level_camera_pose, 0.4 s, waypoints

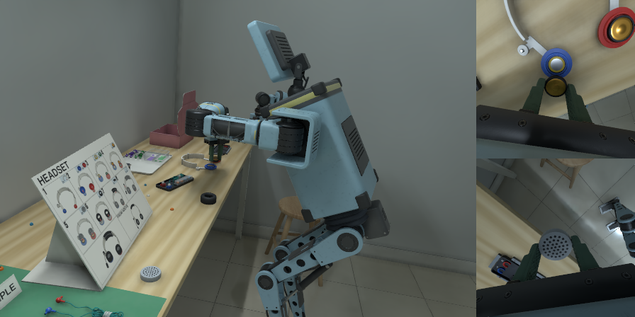R 157 487 1968, -1 100 -1, 72 0 -70, 51. L -52 523 1628, 0 100 0, 79 0 62, 35. Base. Camera 586, 3 30 95, 99 -10 0
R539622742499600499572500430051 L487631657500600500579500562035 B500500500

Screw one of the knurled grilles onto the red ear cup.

R539622742499600499572500430041 L483636661500600500579500562031
